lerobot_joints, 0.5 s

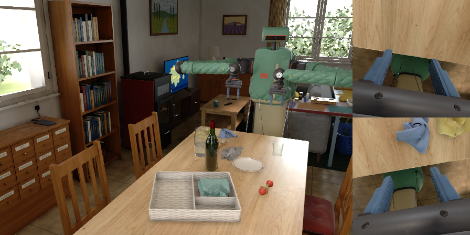R joints 90 58 -84 136 94 -94 75, 536 -200 308, 0 0 -100, 5 -100 0, 61. L joints 90 47 -87 135 89 -92 85, 540 113 285, 3 0 -100, -4 -100 0, 61. Torso joints 702. Base. Camera 2655 321 811, -87 -40 -30, -42 91 0
{"right_j1.pos": 89.7, "right_j2.pos": 57.7, "right_j3.pos": -84.1, "right_j4.pos": 136.0, "right_j5.pos": 93.6, "right_j6.pos": -94.0, "right_j7.pos": 75.5, "right_grip.pos": 55, "left_j1.pos": 89.7, "left_j2.pos": 46.7, "left_j3.pos": -87.4, "left_j4.pos": 134.6, "left_j5.pos": 89.2, "left_j6.pos": -91.6, "left_j7.pos": 85.4, "left_grip.pos": 56, "t1.pos": 701.7, "forward.pos": 0.0, "left.pos": 0.0, "turn_left.pos": 0.0}

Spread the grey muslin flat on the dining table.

{"right_j1.pos": 88.3, "right_j2.pos": 61.2, "right_j3.pos": -84.4, "right_j4.pos": 133.9, "right_j5.pos": 91.9, "right_j6.pos": -93.5, "right_j7.pos": 61.8, "right_grip.pos": 55, "left_j1.pos": 84.8, "left_j2.pos": 40.1, "left_j3.pos": -92.4, "left_j4.pos": 128.7, "left_j5.pos": 73.4, "left_j6.pos": -85.5, "left_j7.pos": 80.3, "left_grip.pos": 56, "t1.pos": 701.5, "forward.pos": 0.0, "left.pos": 0.0, "turn_left.pos": 0.0}
